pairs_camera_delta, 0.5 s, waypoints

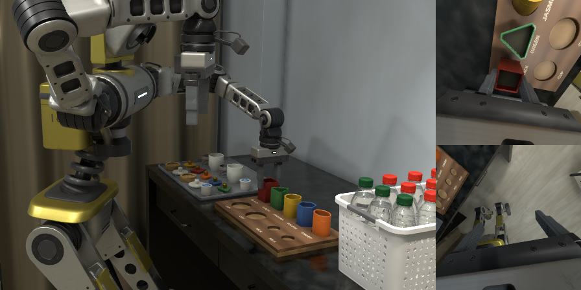R -39 -63 1025, -2 97 24, -15 23 -96, 110. L 157 121 1625, -2 97 24, -91 8 -42, 46. Base. Camera 576, 2 -97 -24

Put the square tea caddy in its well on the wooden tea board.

R: position x=+0 y=+0 z=+0 | L: position x=+0 y=+6 z=+2 grip=-5 | base forward=+0 left=+0 turn_left=+0.0
